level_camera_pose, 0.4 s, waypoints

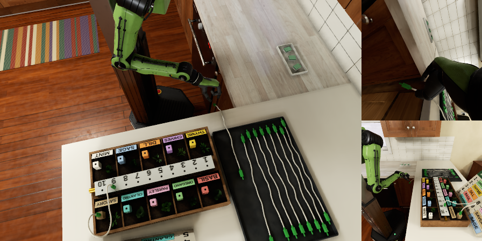R 143 1022 611, 27 83 -48, 93 -11 34, 16, tips 15 25 125, 15 69 125, 6 44 74, -10 40 66. Base. Camera 1934, -2 90 43, 100 2 0
R536756403527583452593489534016t500500500i500500500m500500500r500500500 B500500500

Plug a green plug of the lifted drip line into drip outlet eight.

R539761401496596471599508511017
